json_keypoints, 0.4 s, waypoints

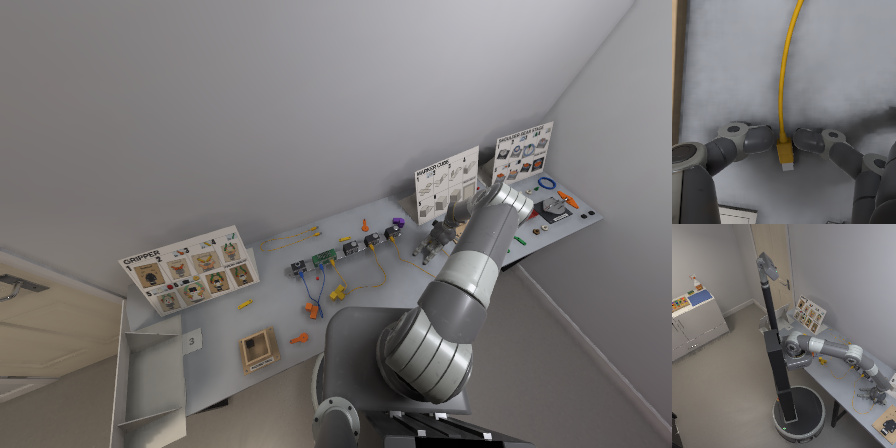R 598 -321 3, 0 0 -100, -66 75 0, 18, tips 0 -22 158, 30 122 159, 0 19 160, -30 125 157. Base. Camera 11 159 1043, 56 2 -83, 4 -100 0
{"arm": {"points": [598.7, -320.9, 123.2, 610.9, -335.5, 3.2, 586.0, -307.3, 3.2], "thumb": [0.0, -21.8, 157.6], "index": [30.3, 122.4, 159.1], "middle": [0.0, 19.2, 159.8], "ring": [-30.3, 124.8, 156.9]}, "base": [0.0, 0.0, 0.000]}

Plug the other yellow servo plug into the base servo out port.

{"arm": {"points": [598.9, -320.9, 121.0, 609.0, -333.0, 1.1, 588.7, -310.1, 0.9], "thumb": [0.0, -17.5, 158.4], "index": [30.3, 125.4, 156.2], "middle": [0.0, 15.3, 160.5], "ring": [-30.3, 125.0, 156.8]}, "base": [0.2, 0.0, 0.001]}
